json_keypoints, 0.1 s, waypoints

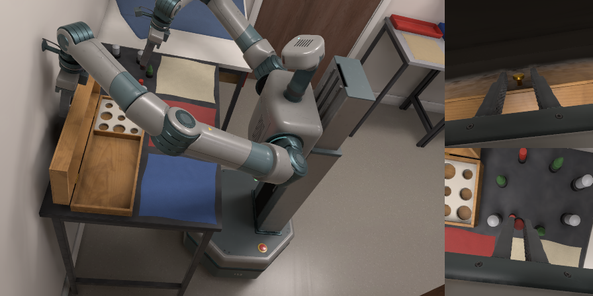R 578 -225 138, 25 0 -97, 0 -100 0, 18. L 773 132 201, 18 0 -98, -1 -100 0, 45. Base. Camera 510 915 1054, -19 -62 -76, -97 2 23
{"right": {"points": [548.4, -224.9, 254.2, 578.0, -205.6, 137.9, 578.0, -243.6, 137.8]}, "left": {"points": [751.2, 131.6, 319.0, 772.4, 99.7, 200.8, 773.0, 164.2, 201.1]}, "base": [0.0, 0.0, 0.000]}

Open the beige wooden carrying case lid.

{"right": {"points": [549.3, -218.4, 254.1, 578.3, -200.9, 137.7, 578.2, -235.6, 137.6]}, "left": {"points": [749.5, 132.1, 334.5, 769.8, 99.6, 216.3, 769.8, 164.2, 216.2]}, "base": [-0.2, 0.0, 0.000]}
